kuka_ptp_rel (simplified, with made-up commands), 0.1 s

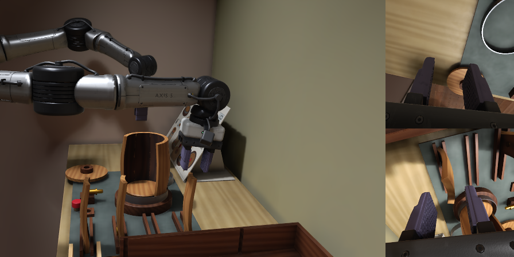R joints 92 31 -95 40 96 -97 98, 677 -384 214, -15 0 -99, -99 -2 15, 40. L joints 105 20 -116 79 104 -80 55, 605 121 211, 0 14 -99, 0 -99 -14, 40. Torso joints 504. Base. Camera 446 -1243 548, 24 93 -27, 97 -23 6

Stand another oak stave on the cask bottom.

; hold
